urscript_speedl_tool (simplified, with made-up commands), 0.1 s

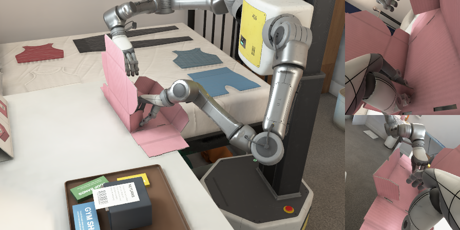R -178 696 1555, 4 100 -9, 39 -9 -92, 104, tips 7 -26 124, 25 130 122, 6 131 122, -11 132 119. L -115 778 1260, -44 88 -16, 74 26 -63, 0, tips 18 -44 133, 26 -57 135, 7 -57 134, -11 -59 130. Base. Camera 1578, 0 51 86, 100 -1 0

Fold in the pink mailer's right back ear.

right: speedl(in_tool([-0.131, -0.204, 0.007, 0.00, 0.00, 0.00]), a=5)
right: rq_move(0)
right: set_thumb([0.001, 0.057, 0.005])
right: set_index([0.001, -0.053, 0.018])
right: set_middle([0.000, -0.029, 0.005])
right: set_ring([0.000, 0.000, 0.000])
left: speedl(in_tool([0.000, 0.000, 0.000, 0.00, 0.00, 0.00]), a=5)
left: rq_move(255)
left: set_thumb([0.000, 0.000, 0.000])
left: set_index([0.000, 0.000, 0.000])
left: set_middle([0.000, 0.000, 0.000])
left: set_ring([0.000, 0.000, 0.000])
set_base([0.000, 0.000, 0.00])
